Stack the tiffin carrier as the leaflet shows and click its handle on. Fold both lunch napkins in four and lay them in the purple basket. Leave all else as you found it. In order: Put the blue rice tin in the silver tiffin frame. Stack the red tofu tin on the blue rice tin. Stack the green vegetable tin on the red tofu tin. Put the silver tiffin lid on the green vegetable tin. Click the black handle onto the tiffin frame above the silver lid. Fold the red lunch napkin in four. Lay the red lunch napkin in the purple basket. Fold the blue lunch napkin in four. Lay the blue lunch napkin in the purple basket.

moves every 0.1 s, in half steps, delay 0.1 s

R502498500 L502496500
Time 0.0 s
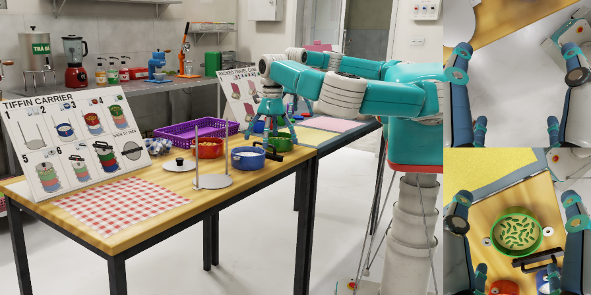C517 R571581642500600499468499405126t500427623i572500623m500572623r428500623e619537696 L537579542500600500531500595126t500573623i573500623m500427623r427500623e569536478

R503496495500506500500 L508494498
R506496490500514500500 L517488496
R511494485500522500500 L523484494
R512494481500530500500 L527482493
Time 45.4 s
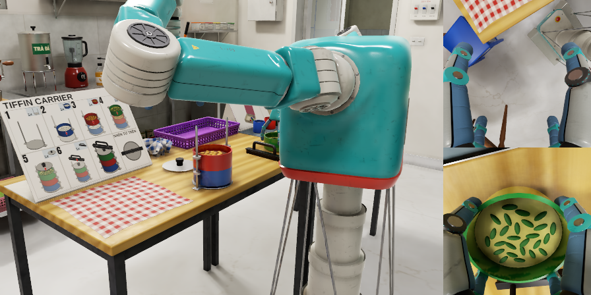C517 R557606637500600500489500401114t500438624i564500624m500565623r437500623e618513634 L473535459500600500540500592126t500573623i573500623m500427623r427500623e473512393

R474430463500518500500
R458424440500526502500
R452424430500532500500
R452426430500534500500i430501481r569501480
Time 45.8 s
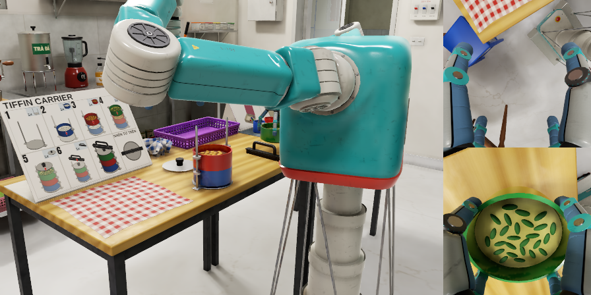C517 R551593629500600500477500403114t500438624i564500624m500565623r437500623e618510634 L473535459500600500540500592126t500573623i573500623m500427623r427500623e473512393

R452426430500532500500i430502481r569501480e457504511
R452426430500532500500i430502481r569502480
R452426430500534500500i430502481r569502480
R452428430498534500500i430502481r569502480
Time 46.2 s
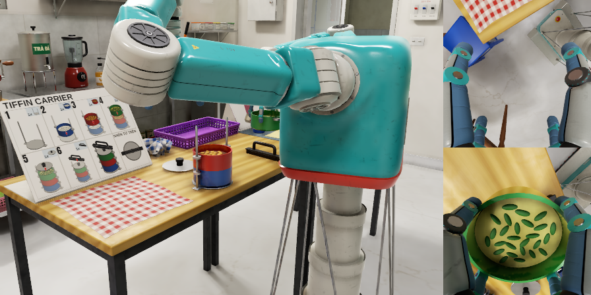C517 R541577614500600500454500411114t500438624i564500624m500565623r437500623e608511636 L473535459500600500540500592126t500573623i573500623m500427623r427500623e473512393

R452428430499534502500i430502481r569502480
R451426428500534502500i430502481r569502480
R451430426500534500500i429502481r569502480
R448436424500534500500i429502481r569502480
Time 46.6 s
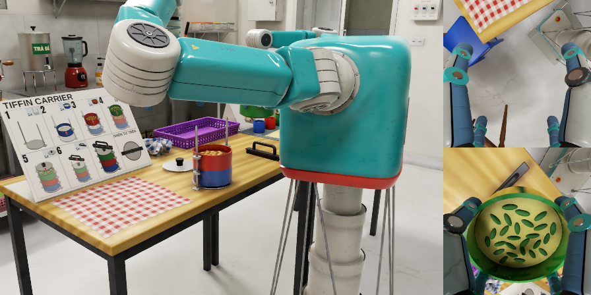C517 R530562598500600500433500426114t500438624i564500624m500565623r437500623e591513637 L473535459500600500540500592126t500573623i573500623m500427623r427500623e473512393

R445448421500534500500i429502481r569502480
R444462415498534500500i429503480m501428481r569503479e397486468
R441478410499534502500i429503480m501428481r569503479
R438488408500534502500i429503480m501428481r569503479
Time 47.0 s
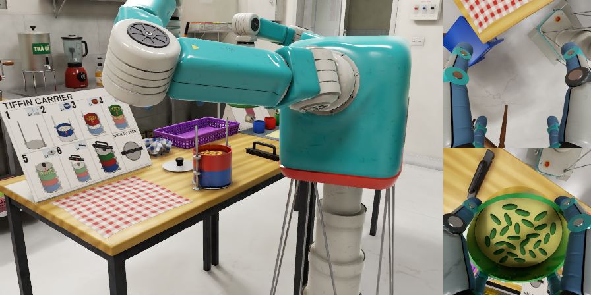C517 R518551580500600499416500446114t500438624i564500624m500565623r437500623e568511632 L473535459500600500540500592126t500573623i573500623m500427623r427500623e473512393

R438494408500534500500i429503480m501428481r569503480
R439496410498534500500i429503480m501428481r569503480
R441496410499534502500i429503480m501428481r569503480
R443498413500532502500i429503480m501428481r569503480
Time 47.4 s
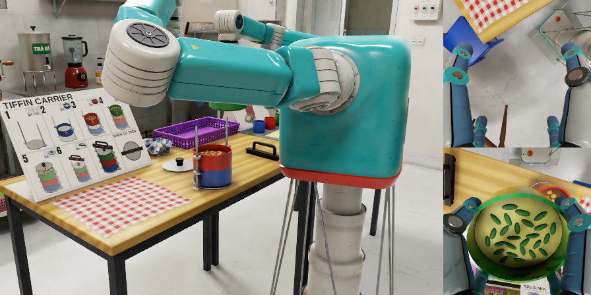C517 R504550560500600499405500469114t500438624i564500624m500565623r437500623e546510619 L473535459500600500540500592126t500573623i573500623m500427623r427500623e473512393

R454504431500524500500i429503480m501428481r569503480
R470508454498516500500i429503480m501428481r569503480
R486506479i429504480m501428481r569504480
R499500494500502502500i429504480m501428481r569504480
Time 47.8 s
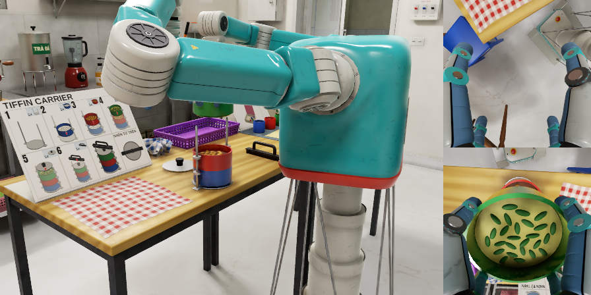C517 R494552545501600499401500487114t500438624i564500624m500565623r437500623e534510606 L473535459500600500540500592126t500573623i573500623m500427623r427500623e473512393

Ri429504480m501428481r569504480
Rt500546495i429504480m501428481r568504480
Ri429504480m501428481r568504480
Ri429504480m501428481r568504480
R504494499t500545495i429504480m501428481r568504480
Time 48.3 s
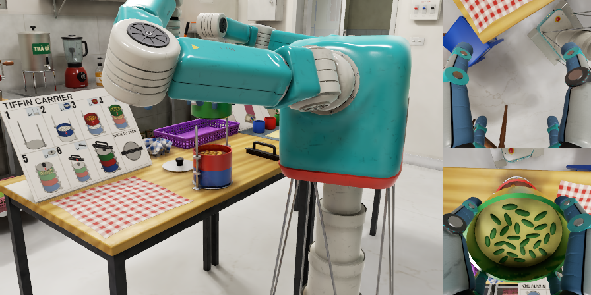C517 R494553545500600499401500488114t500438624i564500624m500565623r437500623e533510605 L473535459500600500540500592126t500573623i573500623m500427623r427500623e473512393

R504494501i429504480m501428481r568504480
Ri429504480m501428481r568504480
Ri429504480m501428481r568504480
Ri429504480m501428481r568504480
Ri429504480m501428481r568504480
R502508500i429504480m501428481r568504480
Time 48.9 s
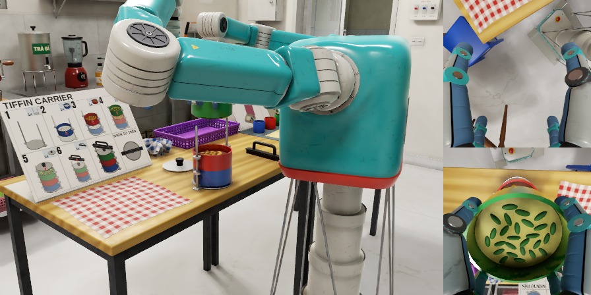C517 R494552545500600499401500488114t500438624i564500624m500565623r437500623e533510605 L473535459500600500540500592126t500573623i573500623m500427623r427500623e473512393

R502528500i429504480m501428481r568504480
R504548499498500499500i429504479m502428481r568504480
R502562500i429504479m502428481r568504480
R502558500i429504479m502428481r568504480e501528504
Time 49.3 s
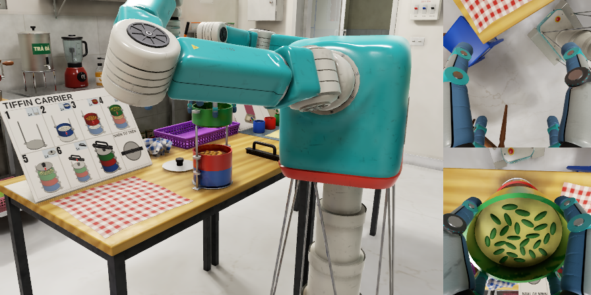C517 R494561545501600498401500488114t500438624i564500624m500565623r437500623e534514606 L473535459500600500540500592126t500573623i573500623m500427623r427500623e473512393

R502540500i428504479m502428481r568504480
R502524500t500544495i428505479m502428481r568505480
R504518499i428505479m502428481r568505480
R501512498i428505479m502428481r568505480
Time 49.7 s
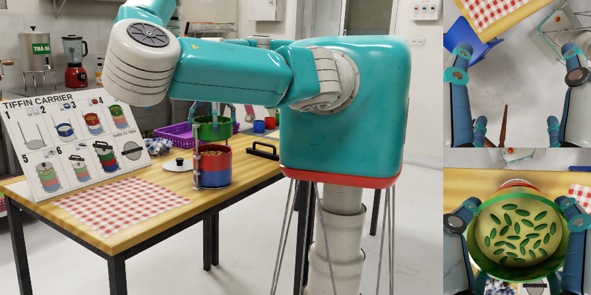C517 R494570545501600498401500488114t500438624i564500624m500565623r437500623e534519607 L473535459500600500540500592126t500573623i573500623m500427623r427500623e473512393

Ri428505479m502428480r568505480
R502496500i428505479m502427480r568505480
Ri428505480m502427481r568505481
Ri428505479m502427481r568505481
R502504500i428505479m502427481r568505481
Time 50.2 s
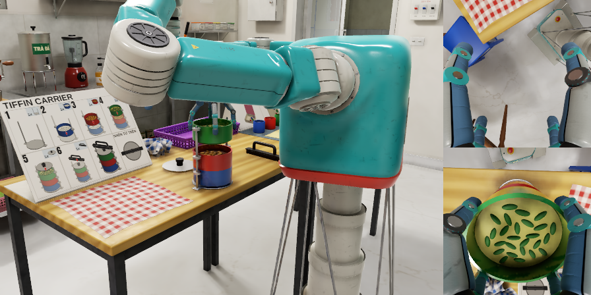C517 R494571545501600498401500488114t500438624i564500624m500565623r437500623e534520607 L473535459500600500540500592126t500573623i573500623m500427623r427500623e473512393

R502518500i428505479m502427481r568505481
R502528500i428505479m502427481r568505481
R502530500i428505479m502427481r568505481
R501526498i428505479m502427481r568505481
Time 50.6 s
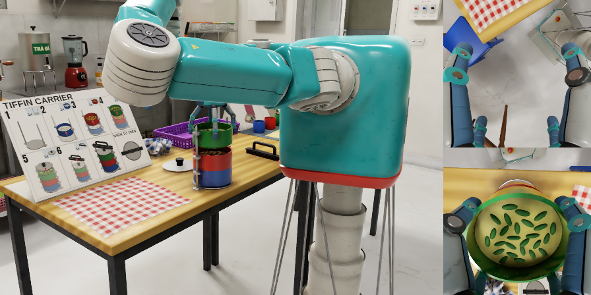C517 R494576545501600498401500488114t500438624i564500624m500565623r437500623e534523607 L473535459500600500540500592126t500573623i573500623m500427623r427500623e473512393

R501518498t500543496i428505479m502427481r568505481
R502510500i428505479m502427481r568505481
Ri428505479m502427481r568505481
R502498500i428505479m502427481r567505481
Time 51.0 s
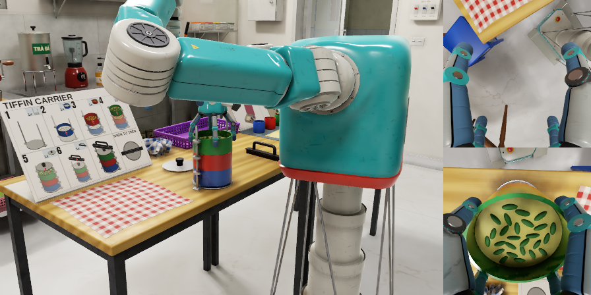C517 R494581545501600498401500488114t500438624i564500624m500565623r437500623e534526607 L473535459500600500540500592126t500573623i573500623m500427623r427500623e473512393

Ri428505479m502427481r567505481
Ri428505479m502427481r567506481
R502500500t500522501i459503499m501459500r538503499
Rt500499500i500500501m500500501r500500501
Rt500499500i501500500m500501500r499500500
Rt500498500i502500500m500502500r498500500
Rt500497500i503500500m500502500r498500500
Rt500492499i505500500m500504500r493500500
Rt500492499i505500500m500504500
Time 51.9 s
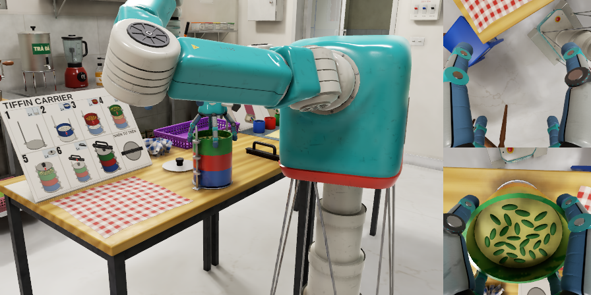C517 R494581545500600498401500488122t500434624i568500623m500569623r434500623e534526607 L473535459500600500540500592126t500573623i573500623m500427623r427500623e473512393

Rt500495500
Rt500499500
hold
Rm500499500
hold
R502488500
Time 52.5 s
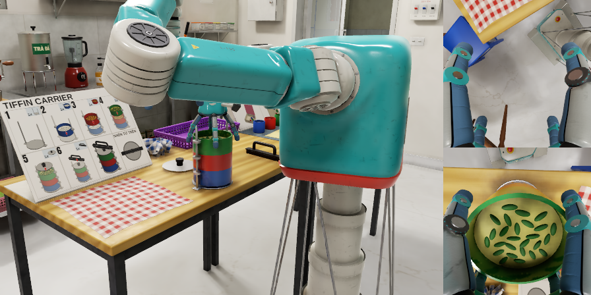C517 R494581545501600498401500488126t500427623i573500623m500573623r427500623e534526607 L473535459500600500540500592126t500573623i573500623m500427623r427500623e473512393

R502474500
R502456500
R502440500
R500424500
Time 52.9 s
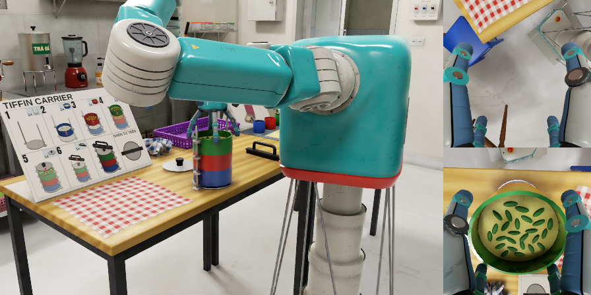C517 R494576545501600498401500488126t500427623i573500623m500572623r427500623e534523607 L473535459500600500540500592126t500573623i573500623m500427623r427500623e473512393

R500412500
R502416500
R502434500
R502458500
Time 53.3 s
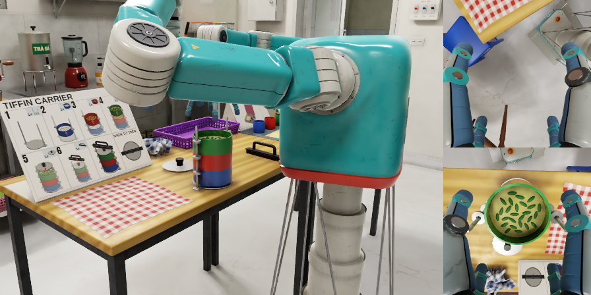C517 R494559545500600498401500488126t500427623i573500623m500572623r427500623e534514606 L473535459500600500540500592126t500573623i573500623m500427623r427500623e473512393

hold
hold
hold
hold
hold
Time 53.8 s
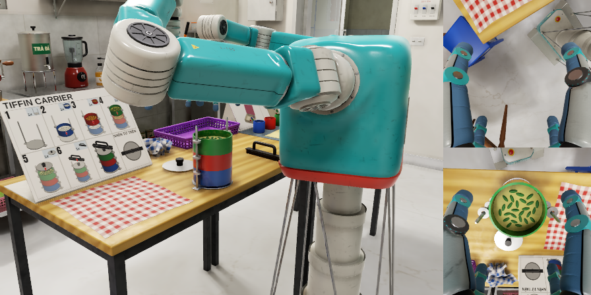C517 R494554545501600498401500488126t500427623i573500623m500572623r427500623e534511606 L473535459500600500540500592126t500573623i573500623m500427623r427500623e473512393

hold
R500498498
hold
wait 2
R491510515500496500500t500509500i492500500m500491500r509500500
